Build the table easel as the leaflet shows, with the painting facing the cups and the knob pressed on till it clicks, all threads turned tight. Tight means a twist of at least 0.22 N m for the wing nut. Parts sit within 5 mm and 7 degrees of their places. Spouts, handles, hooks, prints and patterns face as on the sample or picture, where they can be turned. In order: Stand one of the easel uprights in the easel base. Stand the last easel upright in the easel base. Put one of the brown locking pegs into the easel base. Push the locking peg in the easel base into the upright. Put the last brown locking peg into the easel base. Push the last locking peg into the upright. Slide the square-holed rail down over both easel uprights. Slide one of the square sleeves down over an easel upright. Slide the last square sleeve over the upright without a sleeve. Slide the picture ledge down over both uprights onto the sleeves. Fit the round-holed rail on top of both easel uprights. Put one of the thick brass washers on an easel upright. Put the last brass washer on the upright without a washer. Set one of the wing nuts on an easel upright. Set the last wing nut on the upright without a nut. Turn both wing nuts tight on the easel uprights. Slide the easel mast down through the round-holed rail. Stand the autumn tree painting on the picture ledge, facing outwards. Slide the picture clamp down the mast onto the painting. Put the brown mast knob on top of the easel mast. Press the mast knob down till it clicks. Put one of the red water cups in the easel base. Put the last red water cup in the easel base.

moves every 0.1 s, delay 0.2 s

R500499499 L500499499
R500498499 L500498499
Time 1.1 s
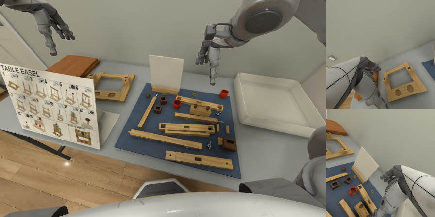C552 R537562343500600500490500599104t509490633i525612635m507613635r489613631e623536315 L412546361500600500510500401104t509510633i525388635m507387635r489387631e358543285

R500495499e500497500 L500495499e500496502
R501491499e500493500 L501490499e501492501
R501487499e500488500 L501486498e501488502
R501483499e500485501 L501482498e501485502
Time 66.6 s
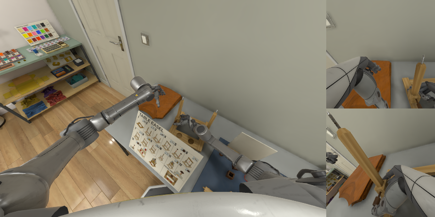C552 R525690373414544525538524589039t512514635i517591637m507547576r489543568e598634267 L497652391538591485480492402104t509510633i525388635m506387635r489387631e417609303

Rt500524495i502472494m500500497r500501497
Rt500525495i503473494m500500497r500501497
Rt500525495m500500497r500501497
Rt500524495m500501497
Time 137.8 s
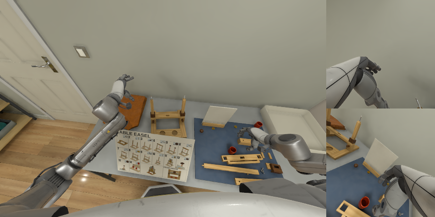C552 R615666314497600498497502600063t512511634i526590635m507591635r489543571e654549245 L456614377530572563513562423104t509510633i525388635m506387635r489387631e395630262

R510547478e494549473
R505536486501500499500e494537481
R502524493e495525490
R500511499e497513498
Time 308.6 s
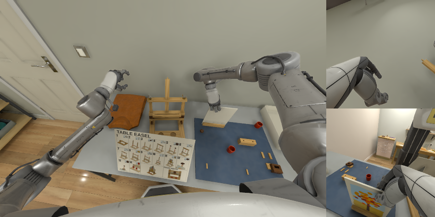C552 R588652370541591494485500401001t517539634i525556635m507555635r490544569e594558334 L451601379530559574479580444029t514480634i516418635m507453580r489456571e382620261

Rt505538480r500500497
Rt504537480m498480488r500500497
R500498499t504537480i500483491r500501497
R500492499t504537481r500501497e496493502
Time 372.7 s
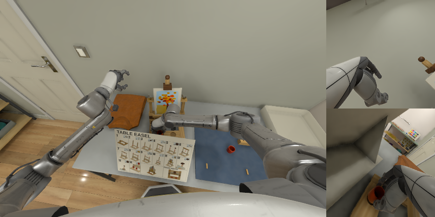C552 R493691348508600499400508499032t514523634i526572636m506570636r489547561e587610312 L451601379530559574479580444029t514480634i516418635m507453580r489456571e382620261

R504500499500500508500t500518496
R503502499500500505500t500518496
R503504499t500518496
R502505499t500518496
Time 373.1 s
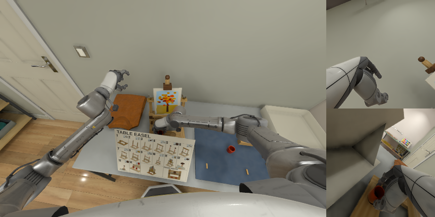C552 R494691348496600499400496499031t514524634i526572636m506570636r489547561e591611310 L451601379530559574479580444029t514480634i516418635m507453580r489456571e382620261

R501505498t500518496
R501505498t500517496
Rt500518496
Rt500518496
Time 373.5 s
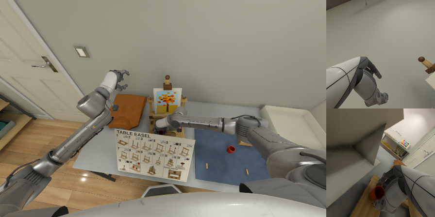C552 R495693348495600499400495499031t514523634i526572636m506570635r489547561e592611309 L451601379530559574479580444029t514480634i516418635m507453580r489456571e382620262

Rt500518496
Rt500518496
R501500498500500500500t500518496
R502498498t500518496
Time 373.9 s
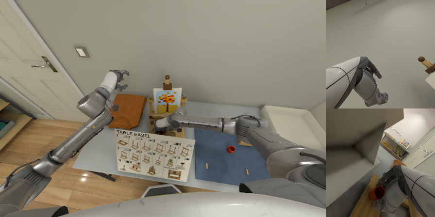C552 R495693349495600499400495499031t514523634i526572636m506570635r489547561e592611309 L451601379530559574479580444029t514480634i516418635m507453580r489456571e382620262

R502498499t500518496
Rt500517496
Rt500517496
Rt500517496
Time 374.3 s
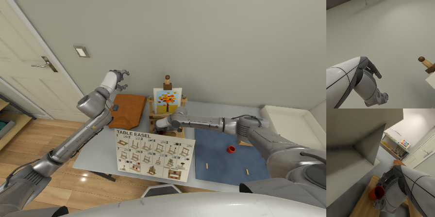C552 R495692348494600499400494499031t514524634i526572636m506570635r489547561e592611309 L451601379530559574480580444029t514480634i516418635m507453580r489456571e382620261

Rt500517496
R500499498501500498500t500517496
R499498497502501497500t500517496
R499500497t500517496
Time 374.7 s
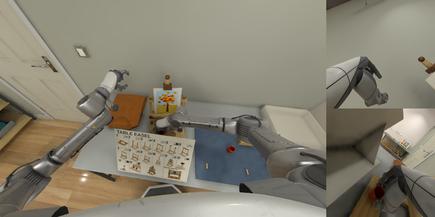C552 R495692348496600499400496499031t514524634i526573636m506570635r489547561e592611309 L451601379530559574479580444029t514480634i516418635m507453580r489456571e382620261

R500503497500500499500t500517496i498490497
R501505498t500517496
R501505498t500517496
R501505497t500517497
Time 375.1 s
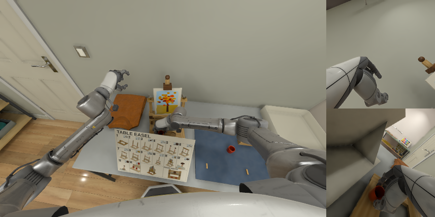C552 R495693348498600500400498499031t514524634i526572636m506570635r489547561e592611309 L451601379530559574480580444029t514480634i516418635m507453580r489456571e382620261

Rt500517496
Rt500518496
Rt500518496
Rt500518496
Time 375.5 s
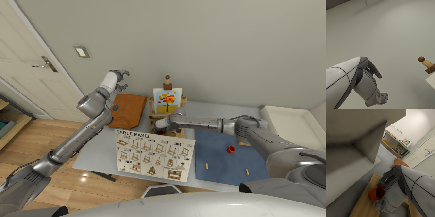C552 R495693348498600500400498499032t514523634i526572635m506570636r489547561e591612309 L451601379530559574480580444029t514480634i516418635m507453580r489456571e382620261

R501501496t500518496
Rt500518496
R501501496t500518496
Rt500518496
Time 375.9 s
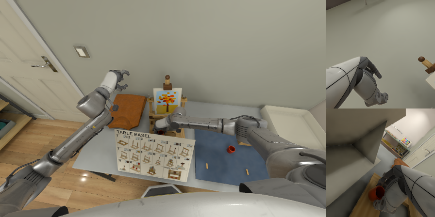C552 R495693348498600500400498499032t514523634i526572635m506570635r489547561e591611309 L451601379530559574480580444029t514480634i516418635m507453580r489456571e382620261

Rt500518496
Rt500518496
Rt500518496i498491498
R501500497t500518496
R501498497t500518496
R501497497t500517497
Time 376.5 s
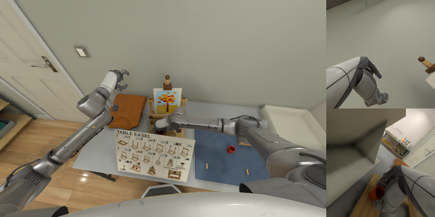C552 R495693348498600500400498499032t514523634i526572635m506570635r489547561e591611309 L451601379530559574479580444029t514480634i516418635m507453580r489456571e382620261

R501497498t500518497
R501497500t500517496
R501498501t499512497i499492498m501496498
R501500501t499512497
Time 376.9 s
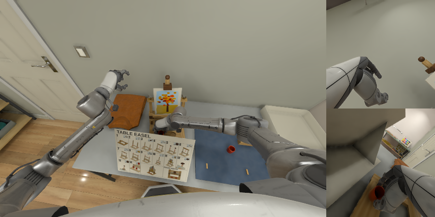C552 R495692348498600500400498499031t514524634i525573636m506570636r489547561e592611309 L451601379530559574480580444029t514480634i516418635m507453580r489456571e382620261

R501502500t499512497
R501503499t499512498
R501505499t499513497
R501506499t499514497i499491498m500494498
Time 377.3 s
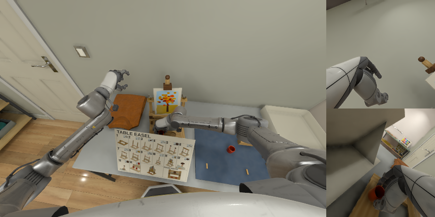C552 R495692349498600500400498499032t514524634i526573636m507571635r489547561e592611309 L451601379530559574480580444029t514480634i516418635m507453580r489456571e382620261

R502505499t499515497i499490498m500493498
R502503499t499516497
Rt499516497i498489497
Rt499515497
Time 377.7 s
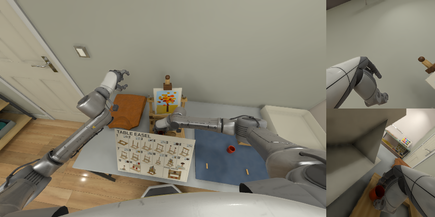C552 R495694349498600500400498499031t514525634i527573636m507571635r489547561e591612309 L451601379530559574480580444029t514480634i516418635m507453580r489456571e382620261

Rt499515497
Rt499512498i498491498m500494498
Rt500505499i499497499m500498499
Rt500500499i500501500m500501500
Rt500499500
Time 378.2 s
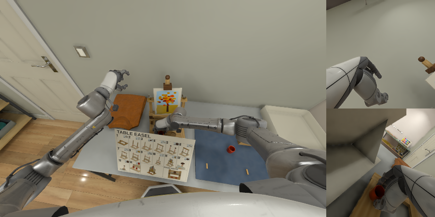C552 R495694349498600500400498499032t514524634i526573636m507571635r489547561e591612309 L451601379530559574480580444029t514480634i516418635m507453580r489456571e382620262

R501499499m500501500
R501492499t500499500i500501500
R501483499t500498500i500502500m500503500
R504470499t499494500i500508500m500508500r500499503
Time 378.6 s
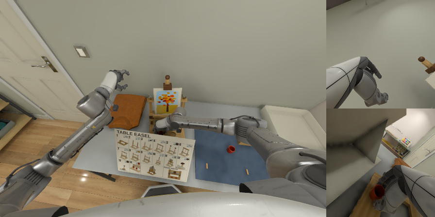C552 R496693348498600500400498499035t514523634i527576636m507573636r489547561e592611309 L451601379530559574480580444029t514480634i516418635m507453580r489456571e382620261

R509462498499501501500t499492500i499509499m500511500r500498506
R526468498497503501500t498490500i499510499m500512500r500497507
R543482497495505501500t498489500i499509500m500511500r500498506
R555496495494506501500i500508500m500509500r500499504
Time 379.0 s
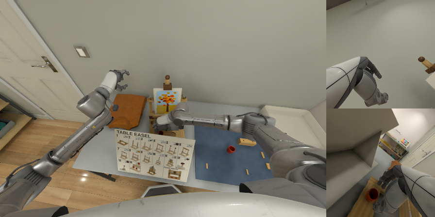C552 R498681348497600500400497500051t513517634i526584636m507582636r489545565e597607310 L451601379530559574480580444029t514480634i516418635m507453580r489456571e382620261

R560504494495506501500r500500503e539480484
R562508491496506500500t500499500
R562508490496506500500t500501500
R561508488497507500500
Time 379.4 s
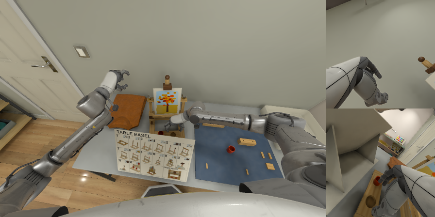C552 R524681346495600492401496511070t511507634i526593635m507593636r489543571e617598302 L451601379530559574479580444029t514480634i516418635m507453580r489456571e381620261

R560507488498507499500
R560506486498507499500
R561505485499508498500
R560503483500509498500
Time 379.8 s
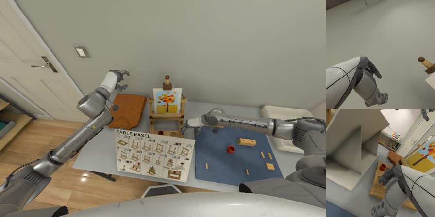C552 R547684341495599490402497519069t512508634i526593635m507593636r489543571e628592293 L451601379530559574479580444029t514480634i516418635m507453580r489456571e382620261

R560502481500509498500
R558499481501509498500
R558498480502510498500
R558497478503511497500e519471472
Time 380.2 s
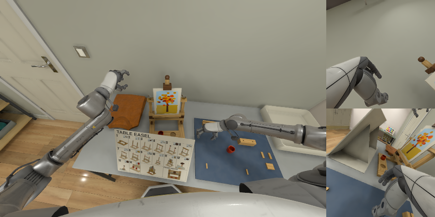C552 R576685333496599491406499534069t512508634i526593635m507593636r489543571e642580277 L451601379530559574479580444029t514480634i516418635m507453580r489456571e381620262

R558496477503511497500e516470475
R555495477504512497500
R550495477504514497500
R537499482504513498500
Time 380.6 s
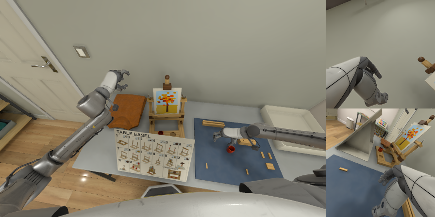C552 R600684325498600496413500549069t512508634i526593635m507593636r489543571e649567265 L451601380530559574479580444029t514480634i516418635m507453580r489456571e381620262

R522503488502510499500
R510503494501506499500
hold
hold
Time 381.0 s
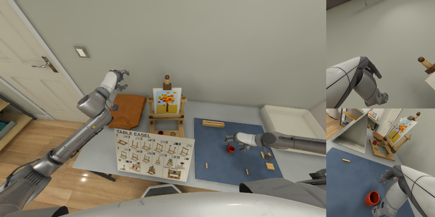C552 R611684320499600500421500561069t512508634i526593635m507593636r489543571e651563259 L451601380530559574479580444029t514480634i516418635m507453580r489456571e381620262

hold
hold
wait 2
R498499499
hold
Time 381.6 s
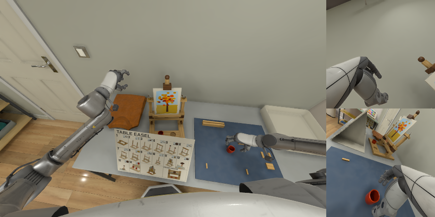C552 R612684320500600500421500562069t512508634i526593635m507593636r489543571e651562259 L451601380530560574479580444029t514480634i516418635m507453580r489456571e381620262

hold
R499499499
hold
R499502499t501503500i500496500m499497500
R498508500t501505500i500495500m499495500
R498515500i500495500m500495500
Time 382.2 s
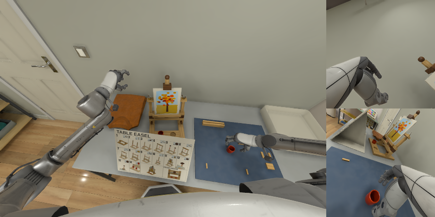C552 R611684320500600500421500562069t512508634i526593635m507593636r489543571e651562259 L451601380530560574479580444029t514480634i516418635m507453580r489456571e381620262

R498519500t501505500i500495500m500495500
R498519500t501504500i500495500m500495500
R499513500t501504500i500495500m500494500
R500507499t501504500i500495500m500494499
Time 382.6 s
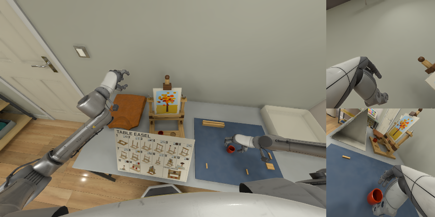C552 R611690320500600500421500562058t512513634i526587635m507588636r489543571e650568259 L451601380530560574479580444029t514480634i516418635m507453580r489456571e381620262

Rt501504500i500495500m500494499
Rt501504500i500495500m500495500
Rt501504500i500495500m500496500
Rt501504500i500495500m500496500
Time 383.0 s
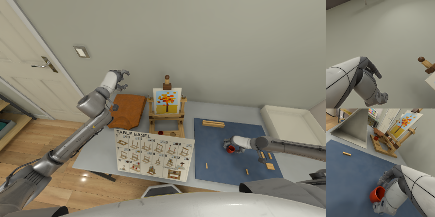C552 R610694320500600500421500562046t513519634i526581635m507580635r489543571e649573259 L451601380530560574479580444029t514480634i516418635m507453580r489456571e381620262

Rt501504500i500495500m500495500
R500499500500501500500t501504500i500495500m500495500
Rt500499500i500495500m500501500
Rt500503499i499499499m500499499
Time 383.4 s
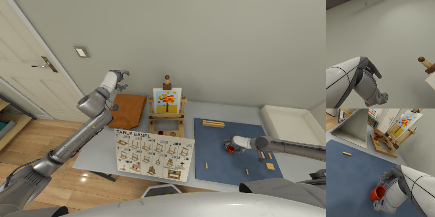C552 R611694320500600500422500562036t514523634i526574635m507575635r489543571e649572259 L451601380530560574479580444029t514480634i516418635m507453580r489456571e381620262

Rt501510499i499497499m500496499r500500498
Rt501513498i499496499m500494499r500500497
R499496499t501510498m500495499r500500497
R498489499500499499500t500510498m500495498r500500497
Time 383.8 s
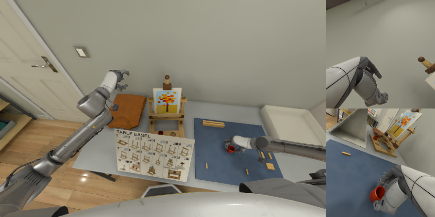C552 R611694320500600500422500563035t514523634i525573635m507574635r489544571e649572259 L451601380530560574479580444029t514480634i516418635m507453580r489456571e381620262

R492484504500495498500t500510498i499495499r500500497e501482514
R479482513499490497500t500511498r500500497e497486526
R466483522498486496500t500511498r500501497
R454486528497486496500t500511498i500494498m500494498r500501497
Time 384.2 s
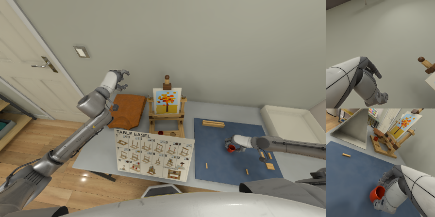C552 R609690322502600500419502559033t514524634i525573636m507574635r489544566e649567265 L451601380530559574479580444029t514480634i516418635m507453580r489456571e381620262

R447490529498487496500t500512498r500501497
R444491528499489496500t500513497
R442492525499490497500t501515497i499494499m500493498r500501498
R441492523499490497500t501515497
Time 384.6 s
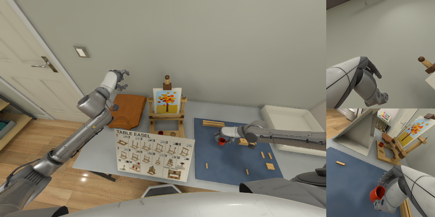C552 R593686332507600497410508543033t514524634i526573635m507574635r489545562e646571272 L451601380530560574479580444029t514480634i516418635m507453580r489456571e381620262

R440492521499490497500t501514497r500502499
R439493518499491497500t500514497i499493498
R438494514499492497500t500514497
R437494511500492497500t500514497
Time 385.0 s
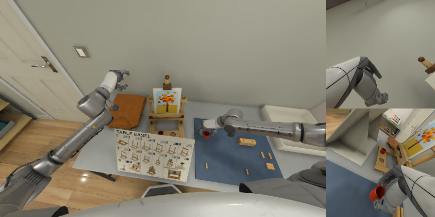C552 R565683343513599496405514528033t514525634i526573635m507574635r489546560e634585289 L451601380530560574479580444029t514480634i516418635m507453580r489456571e381620262

R437495508500491497500t500514497
R436496505500490497500t500514497
R439501501500490497500t500514497
R443507497500490497500t500514497
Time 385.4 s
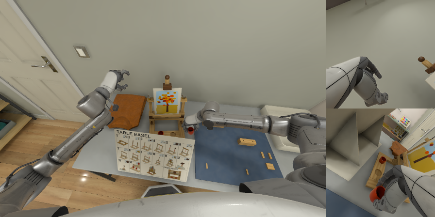C552 R539681348519598497403519515033t514524634i526573635m507574635r489547560e618595303 L451601379530560574479580444029t514480634i516418635m507453580r489456571e381620262

R454513495500491497500t501514497e458514523
R473516496500493498500t501514497
R490513497500496499500t501514497
R498506498t501514497
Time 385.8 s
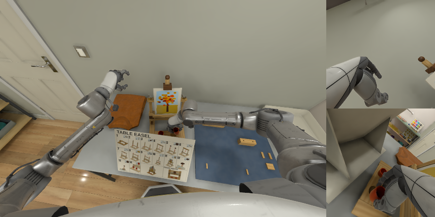C552 R518685348524597500403524501033t514525634i526573635m507574635r489547560e603601312 L451601379530560574480580444029t514480634i516418635m507453580r489456571e382620261

Rt501514497
Rt501514497
Rt501514497
Rt501514497
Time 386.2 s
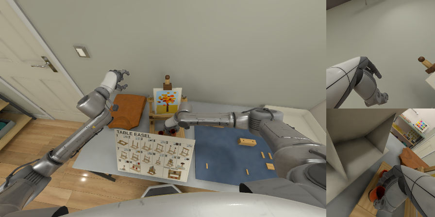C552 R517687347524597500403524499033t514525634i526573635m507574635r489547560e601601312 L451601379530559574479580444029t514480634i516418635m507453580r489456571e382620261

Rt501514497
R501499499t501514497
Rt501514497m499492497
R501499499t501514497
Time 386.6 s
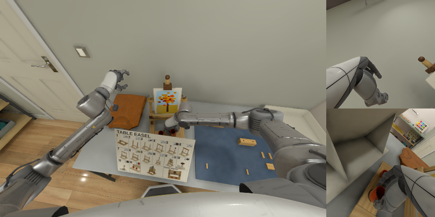C552 R517687347524597500403524499033t514525634i526573635m507574635r489547560e601601312 L451601379530559574479580444029t514480634i516418635m507453580r489456571e382620261

Rt501514497
Rt501514497
Rt501514497
R501502499501499499500t501514497
R501506499t500514497
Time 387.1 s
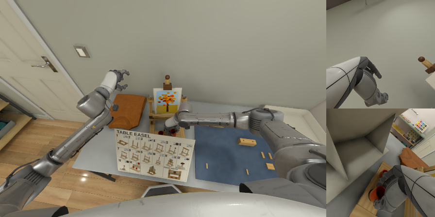C552 R517687347524597500403524499033t514524634i526573635m506574635r489547560e602601312 L451601379530559574479580444029t514480634i516418635m507453580r489456571e382620261

R501508499502500500500t500514497
R500507499502500500500t500514497
R498504499t500514497
R496501499t500514497
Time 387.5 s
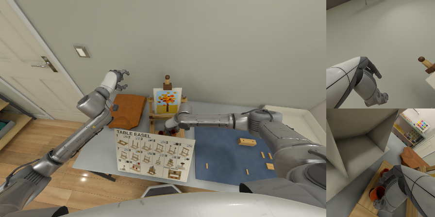C552 R517690348525597503403525499033t514524634i526573635m506574635r489547560e601603311 L451601379530559574479580444029t514480634i516418635m507453580r489456571e382620261

R495500499t500514497
R495499499t500514497
R497499499500500501500t500514497
R500499499501500503500t500514497
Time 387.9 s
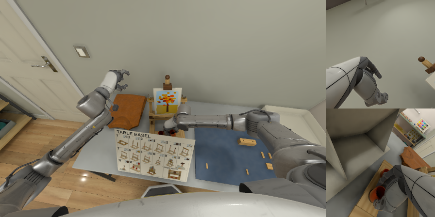C552 R515691348525597503403525499033t514524634i526573635m506574635r489547560e600604311 L451601379530559574479580444029t514480634i516418635m507453580r489456571e382620261

R503500499500500506500t500514497
R504500499500500509500t500515497m500493498
R505501499500500511500t500515497
R505501499500500512500t500515497
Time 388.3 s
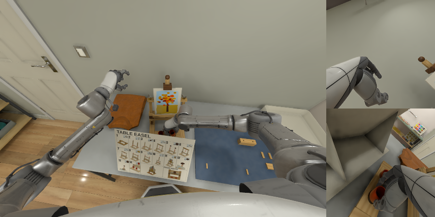C552 R515691348518598503402518499033t514524634i526573635m506573635r489547560e602604309 L451601379530559574479580444029t514480634i516418635m507453580r489456571e382620261

R505501499500500510500t500515497
R504501499500500508500t500515497
R503502499500500505500t500515497
R503503499t500515497
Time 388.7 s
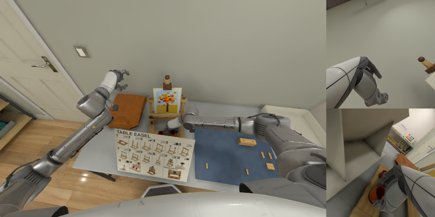C552 R517692348503600503400503499033t514524634i526573635m506573635r489547560e607604306 L451601379530559574479580444029t514480634i516418635m507453580r489456571e382620262

R502504499500500501500t500515497
R502506499t500515497
Rt500515497
R501504499t500515496i499495499
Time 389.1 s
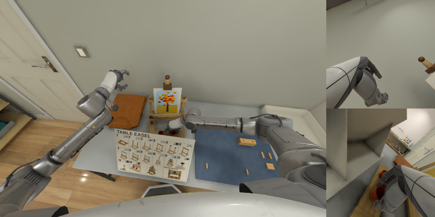C552 R517693348500600503400500499033t514524634i526572635m506573634r489547560e608604306 L451601379530559574479580444029t514480634i516418635m507453580r489456571e382620262

Rt500516496
Rt500516496
Rt500516497
R500501499t500516497
R500500499t500516497
